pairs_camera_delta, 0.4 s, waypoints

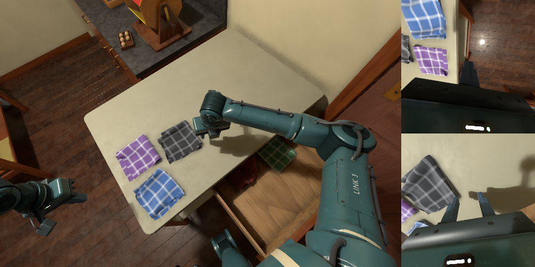R 34 1 679, 0 33 94, 98 -21 7, 44. L -353 193 555, 23 34 91, -85 53 2, 0. Base. Camera 1505, -9 -43 -90

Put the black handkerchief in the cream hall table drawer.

R: position x=-63 y=-12 z=+34 rotation rx=-7.9 ry=-4.0 rz=-17.9 | L: position x=+0 y=+0 z=+0 | base forward=+0 left=+0 turn_left=+0.0
